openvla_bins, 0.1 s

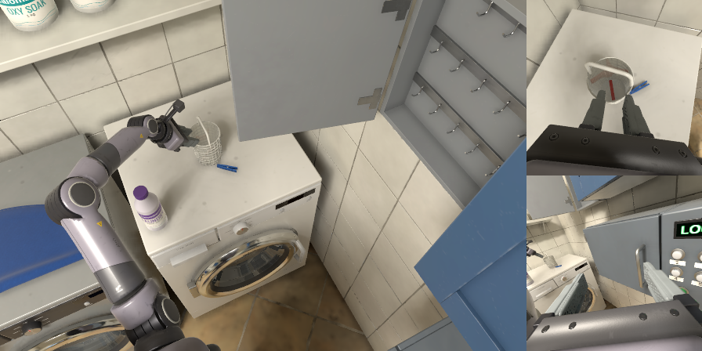R 238 660 609, 34 -76 55, 94 30 -16, 94. L -221 -115 1228, 42 4 90, 58 75 -30, 31. Camera 1136, -2 -53 -85

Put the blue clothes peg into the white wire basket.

128 128 128 128 128 128 255 140 142 126 125 127 128 106
